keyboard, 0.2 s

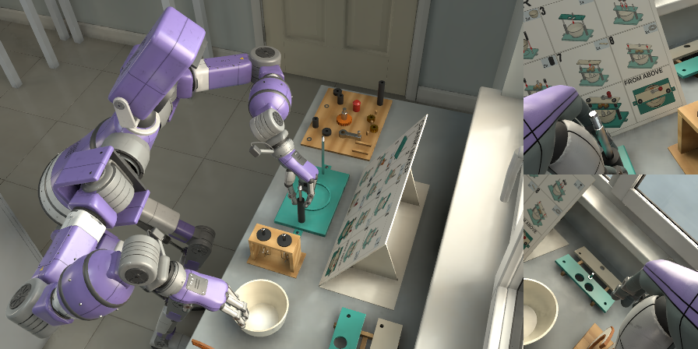R -181 1035 560, 0 100 0, 99 0 -12, 96, tips 15 -12 123, 21 106 124, 4 106 125, -13 107 122. L 4 1187 948, -9 94 -32, -92 5 38, 6, tips 17 -33 124, 16 -62 125, 7 -45 63, -10 -43 56. Base. Camera 1287, -6 75 66, 100 8 0

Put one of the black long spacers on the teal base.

L> thumb 0 1 0 index 0 -4 0
